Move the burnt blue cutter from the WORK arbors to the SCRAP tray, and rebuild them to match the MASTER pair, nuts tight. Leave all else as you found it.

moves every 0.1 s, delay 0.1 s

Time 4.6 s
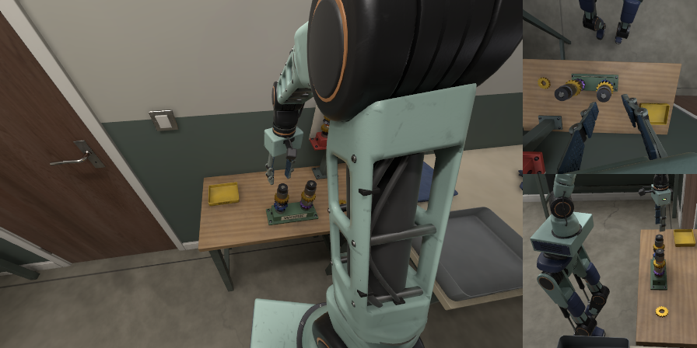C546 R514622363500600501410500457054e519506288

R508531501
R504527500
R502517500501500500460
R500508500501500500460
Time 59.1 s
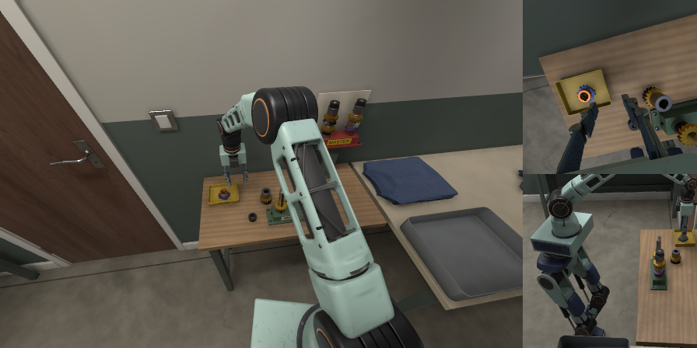C546 R467659390500600499599500516051e507541325

R460525501
R477522500
R490515500
R497506500
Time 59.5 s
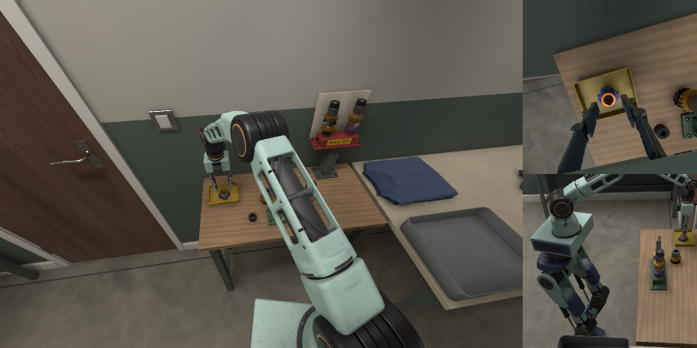C546 R453669390500600499599500515051e496555328

hold
hold
R500501501
R500509501
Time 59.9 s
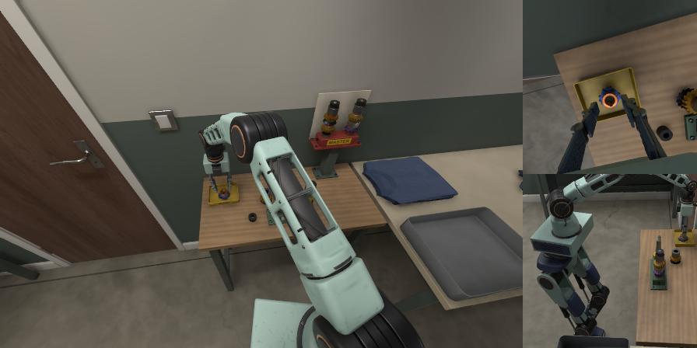C546 R453669390500600499599500515051e496555328

R501517500
R501518500
R500514500
R500508500
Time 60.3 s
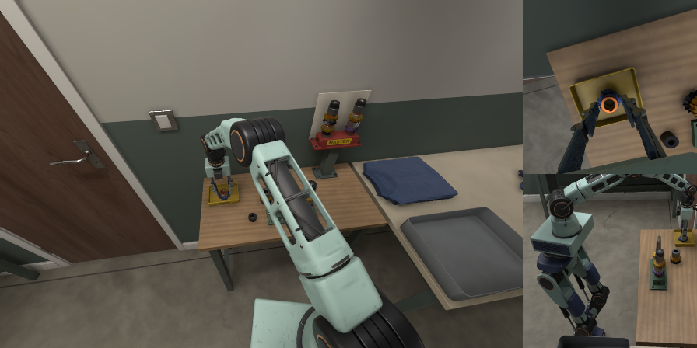C546 R453676390500600499599500515051e495558329

R500503500
hold
R500500500500500500460
R500500500500500500460
R500500500500500500460
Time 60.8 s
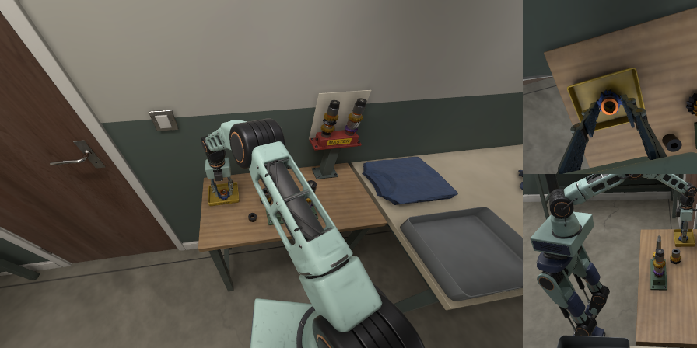C546 R453677390500600499599500515051e495559329

R500500500500500500460
R500500500500500500466
hold
R500498500
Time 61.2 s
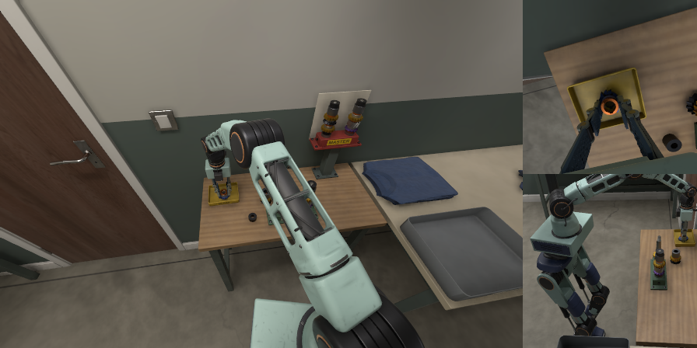C546 R453677390500600499599500515034e495559329

R500490500
R501479499
R507465497
R515456494
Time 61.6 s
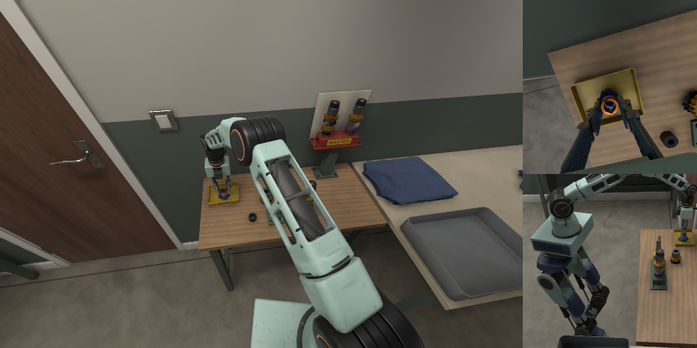C546 R453673390500600500599500515034e496556328

R525454489
R533459485
R539464483
R542466483499501499500
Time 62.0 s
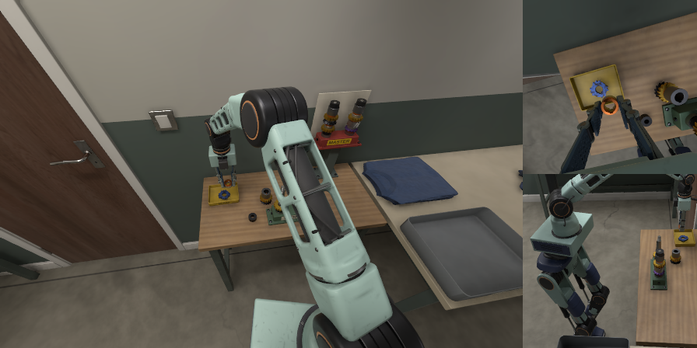C546 R463654386499600500599501515034e504538322

R543469482
R543471481
R544473481
R546474481499501500500
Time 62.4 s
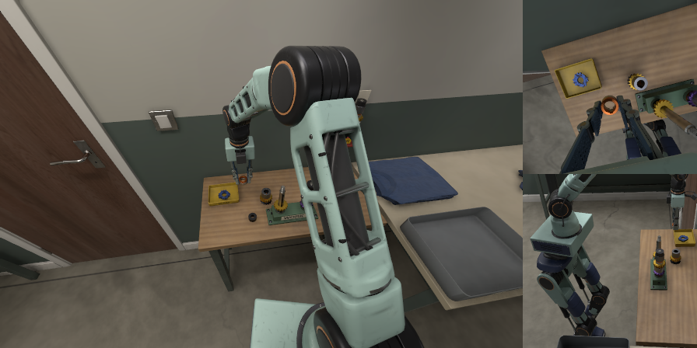C546 R483639377499600500599500514034e518519309

R546476480
R548478480
R548481480
R546486480499501499500
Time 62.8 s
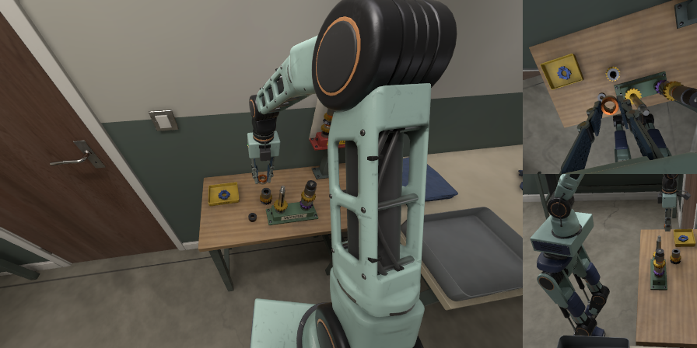C546 R501630370499600500599501513034e526512300

R534495485
R521503491
R510505497
R503502499
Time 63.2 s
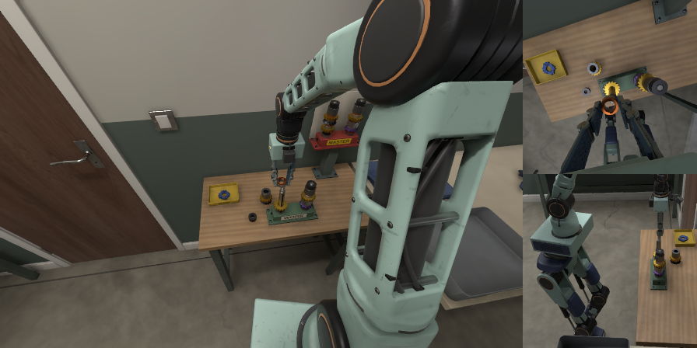C546 R516627363499600500599501512034e531507292

hold
R500500500
R500501500
R500507500
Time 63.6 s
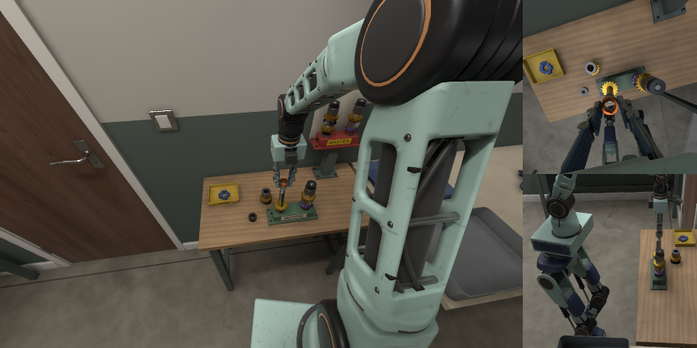C546 R517628363500600499599500512034e531507292

R500513500
R500517501
R500518500
R500517500
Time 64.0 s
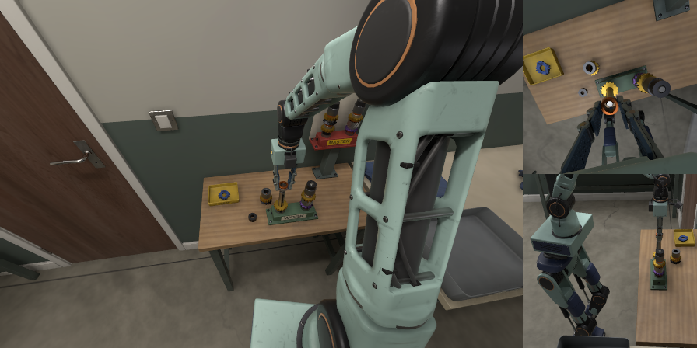C546 R517632363500600499599500512034e531509295

R500515500
R500516500
R500520500
R500529500
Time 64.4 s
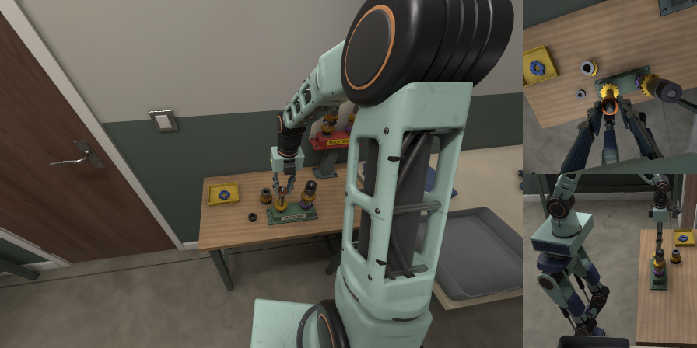C546 R517641363500600499599500512034e531512301

R500535500
R500534500
R500526500
R500515500
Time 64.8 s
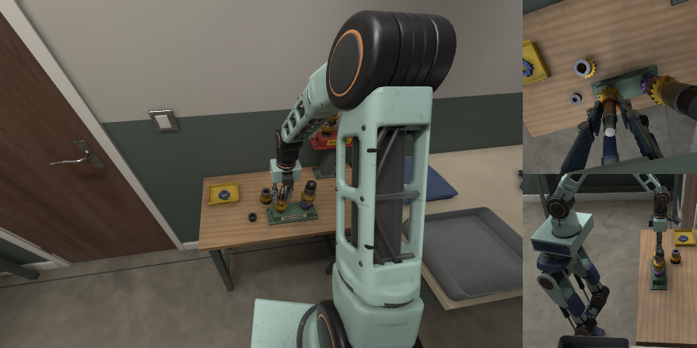C546 R517654363500600499599500512034e530517307

R500508500
R500503500
hold
hold
